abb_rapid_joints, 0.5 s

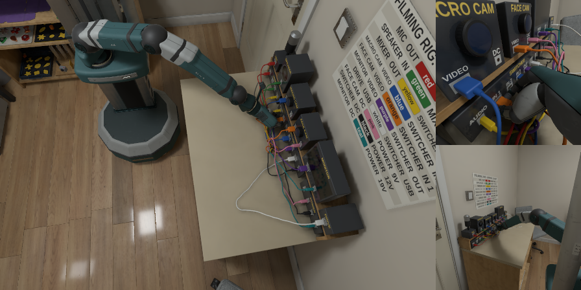R joints -60 64 59 0 62, 449 739 33, -20 71 -67, 97 26 -1, 6, tips 15 33 124, 15 63 125, 7 44 64. Torso joints 506. Base. Camera 910 354 996, -37 10 -92, 17 99 4
MoveAbsJ [-59.7,64.1,58.6,0.3,61.9], vmax, fine, tool0;
g_MoveTo 5.9;
Set_thumb [15.1,32.6,123.5];
Set_index [15.2,63.1,124.8];
Set_middle [6.8,44.0,63.6];
Set_torso [506.2];
Set_base [0.0,0.0,0.0];

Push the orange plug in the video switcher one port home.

MoveAbsJ [-60.3,65.4,56.2,1.4,61.9], vmax, fine, tool0;
g_MoveTo 0.0;
Set_thumb [18.7,60.8,111.7];
Set_index [20.5,35.0,112.5];
Set_middle [6.8,45.0,62.6];
